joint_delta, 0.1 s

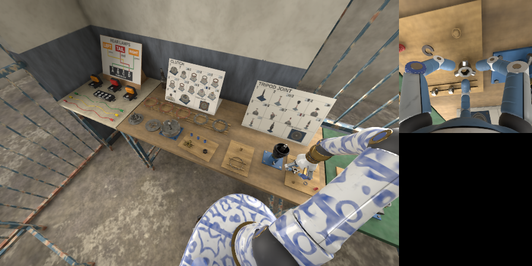R joints 29 47 11 103 -15 31 -60, 498 -166 825, 1 0 -100, 63 77 1, 42, tips 0 -29 133, 25 15 132, -25 15 133. Torso joints 568. Base. Camera 7 181 1583, 54 25 -81, 42 -91 0

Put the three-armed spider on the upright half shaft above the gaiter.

R497512496498497488503500t500500500i500500500m500500500 B500500500
